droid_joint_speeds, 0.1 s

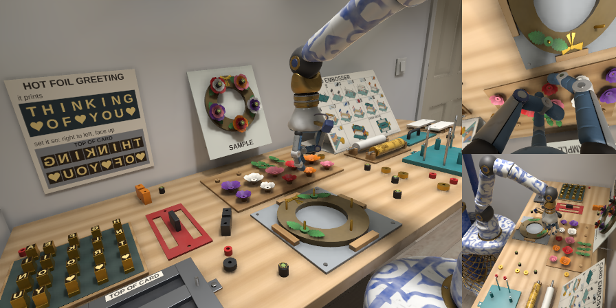R joints 10 13 10 106 -3 62 -44, 469 -13 84, -1 -1 -100, 72 70 -1, 36, tips 0 29 102, 21 12 147, -22 12 147. Torso joints 428. Base. Camera 6 460 344, 83 -45 -32, -50 -86 -9

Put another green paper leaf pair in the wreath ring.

[-0.08, 0.57, -0.26, -0.85, 0.02, 0.23, 1.05, 0.74, 0.000, 0.000, 0.000, 0.000, 0.000, 0.000, 0.000, 0.000, 0.000, 0.000, 0.000, 0.000, 0.00]
